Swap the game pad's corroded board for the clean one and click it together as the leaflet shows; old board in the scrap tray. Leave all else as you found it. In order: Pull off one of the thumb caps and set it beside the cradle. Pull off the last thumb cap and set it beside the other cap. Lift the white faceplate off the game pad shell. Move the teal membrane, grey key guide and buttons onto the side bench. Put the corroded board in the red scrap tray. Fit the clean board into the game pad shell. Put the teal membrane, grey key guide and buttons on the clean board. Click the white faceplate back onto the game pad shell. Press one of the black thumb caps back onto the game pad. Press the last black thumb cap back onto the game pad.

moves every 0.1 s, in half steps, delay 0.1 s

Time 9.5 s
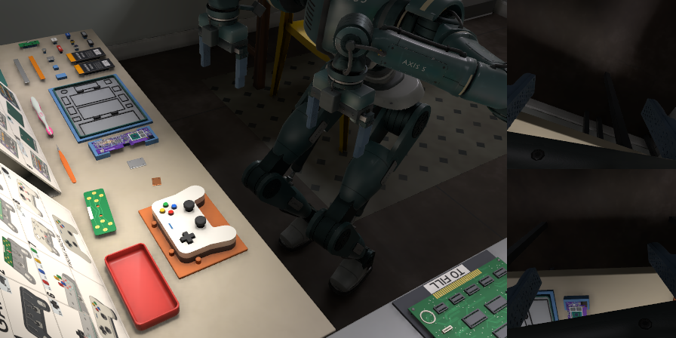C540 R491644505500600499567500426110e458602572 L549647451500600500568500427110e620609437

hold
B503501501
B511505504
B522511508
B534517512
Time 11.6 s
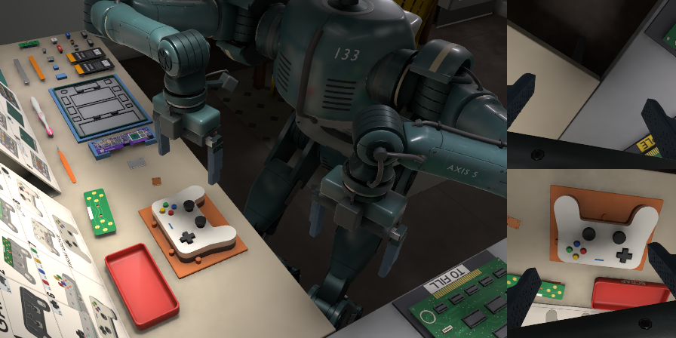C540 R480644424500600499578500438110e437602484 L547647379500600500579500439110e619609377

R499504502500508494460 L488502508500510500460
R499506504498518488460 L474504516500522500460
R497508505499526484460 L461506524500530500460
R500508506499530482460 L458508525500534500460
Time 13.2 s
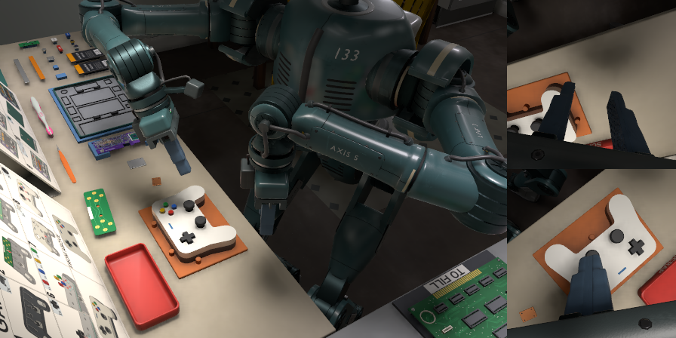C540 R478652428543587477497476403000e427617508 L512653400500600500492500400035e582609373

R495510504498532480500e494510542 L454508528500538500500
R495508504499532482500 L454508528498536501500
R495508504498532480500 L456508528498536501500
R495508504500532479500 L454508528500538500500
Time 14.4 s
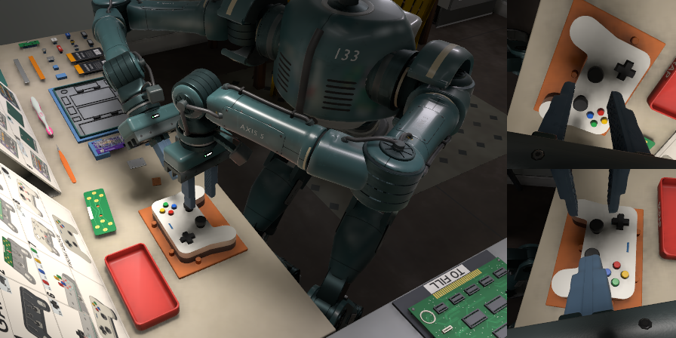C540 R474657430548566442429490430000e427623534 L484658417501600500423501436035e551611385

R494514500499532482500 L468518520499526502500
R495520497499530484500 L479524513498518501500
R503526489498522488500 L489518505500510500500
R509534483500512492500
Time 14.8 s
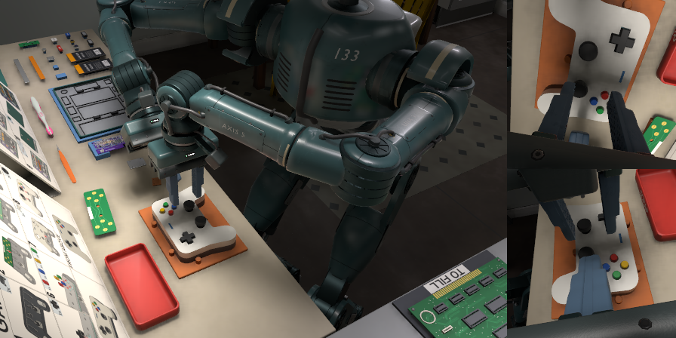C540 R474662429543559432415500447000e429625538 L479662419500600500415500448035e546613388

R508524485 L500500500
hold
hold
R501500502
hold
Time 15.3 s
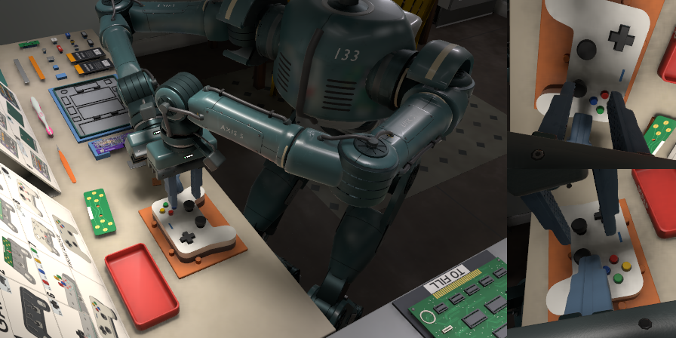C540 R475664428543559431415500447000e428626537 L479661420500600500415500448035e546613388

hold
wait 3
R506514507 L505518515
R514526512498502501500 L511536528500498500500
R512530511 L509542524
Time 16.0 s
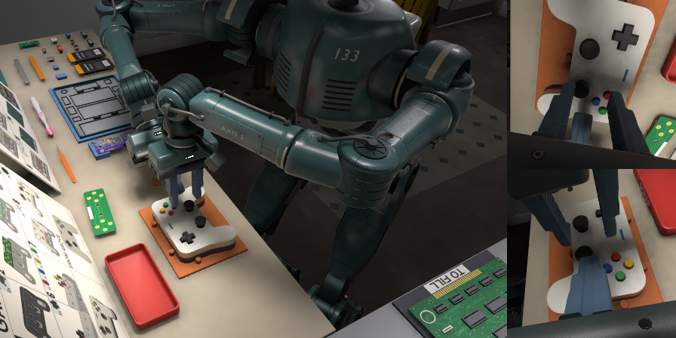C540 R476666429542559431415500448000e429627537 L480665422500600500415500447035e546615388

R506524505 L503534510
R500520500 L500520500
R500518500
hold
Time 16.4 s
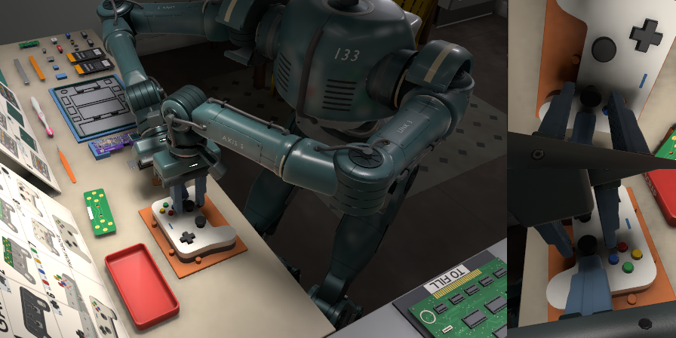C540 R477669429542557430415499448000e429628538 L480670423500600500415500447035e546618388

hold
hold
hold
L498500501499500498465
hold
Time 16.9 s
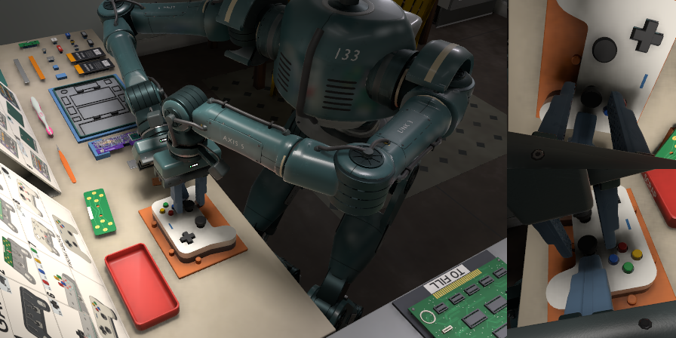C540 R477669429542557429415499448000e429629538 L480670423500600500415500447034e546618388

hold
hold
hold
hold
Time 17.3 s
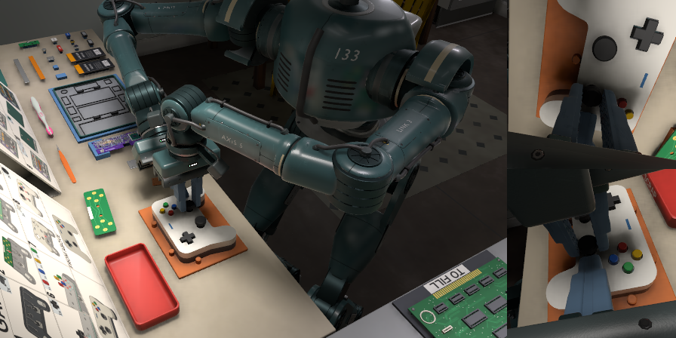C540 R477669429542557429415499448000e429629538 L480670424501600500415500447020e546618389

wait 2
L499494498
L499488498
L499482498
L500486500
hold
